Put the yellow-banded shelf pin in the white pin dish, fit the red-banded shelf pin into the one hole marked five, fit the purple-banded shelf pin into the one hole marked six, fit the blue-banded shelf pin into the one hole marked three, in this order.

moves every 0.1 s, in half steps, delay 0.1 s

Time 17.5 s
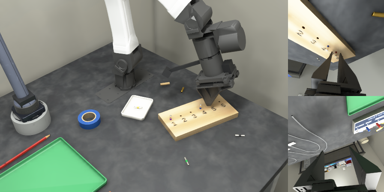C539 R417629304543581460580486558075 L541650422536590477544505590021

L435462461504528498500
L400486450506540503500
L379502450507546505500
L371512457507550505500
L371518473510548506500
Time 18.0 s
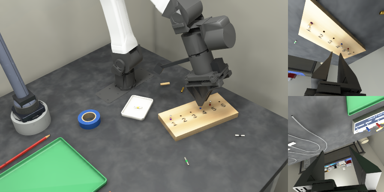C539 R417629304543581460580486558075 L529644412533589469562504578021

L385512481509544504500
L410506481504538498500
L435504481500532496500
L457514487500522496500
L473522497504514498500
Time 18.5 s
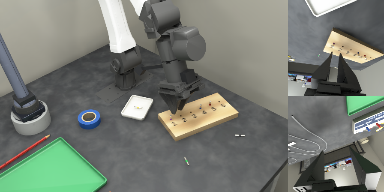C539 R417629304543581460580486558075 L514645407525590463577505563021

L487522501
hold
L502506499
L504500498499502498500
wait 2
L501512502
L499524503
L499532503
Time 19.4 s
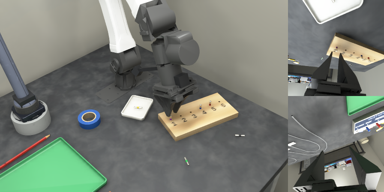C539 R417629304543581460580486558075 L511647407523590463580504560021

L497538504502502499500
L498534501
L503526496
L504514495
L506504494498502496500
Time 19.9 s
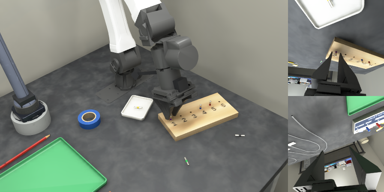C539 R417629304543581460580486558075 L511651408522591464580504560021

L505500497
hold
hold
L502500499499502498479
hold
hold
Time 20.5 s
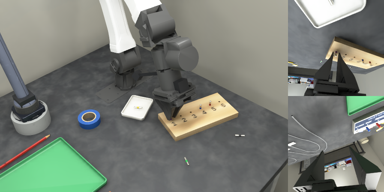C539 R417629304543581460580486558075 L511651407523590463580504560005

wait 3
L502490499
L502482499498502496500
L502470499
L504460500498500496500
L516448505502494499500
L533440509502488499500
L568444511499476498500
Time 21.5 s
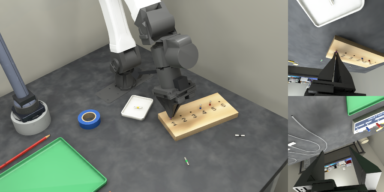C539 R417629304543581460580486558075 L512648407523590463580504560004

L601454517497464495500
L624474530498454496500
L635492542499450498500
L637498554499448498500
L637496562498448496500
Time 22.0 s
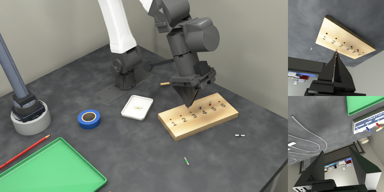C539 R417629304543581460580486558075 L528642412532590469564504576004

L631492565496450493500
L620492564496454493500
L591512557497462495500
L562532546497472499500
L537542530498482501500
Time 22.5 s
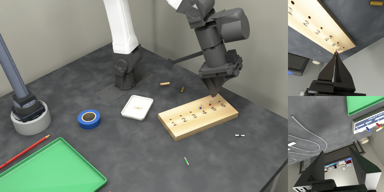C539 R417629304543581460580486558075 L545643423539590478543504590004

L522542515
hold
hold
L505512502
L507500501499498498500
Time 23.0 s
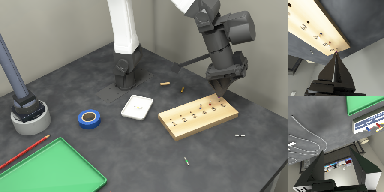C539 R417629304543581460580486558075 L549648426540590480537504593004

L507498501
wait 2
L514494497499498494500
L521490493497498490500
L515492494497498495500
L507496496499498498500
L504498498
hold
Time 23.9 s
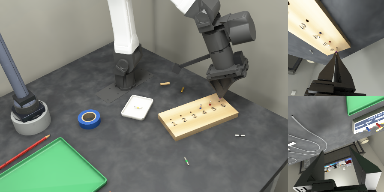C539 R417629304543581460580486558075 L549647426541589480537504593004

hold
L502506499501498502500
L502512499502498504500
L500516500503498505500
L500518500
L501522502
L502526504501498502500
L501528502
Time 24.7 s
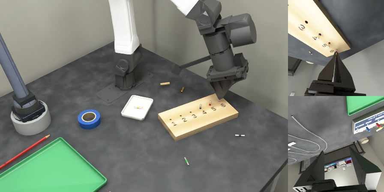C539 R417629304543581460580486558075 L549649426539590481537504593004

L501530502
hold
L500522500
hold
hold
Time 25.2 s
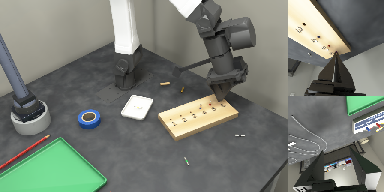C539 R417629304543581460580486558075 L549651426539590481537504593004

L504506500500498500518
L507498501
L507490501499498498500
L506482499
L504472498
L501462497499500498500
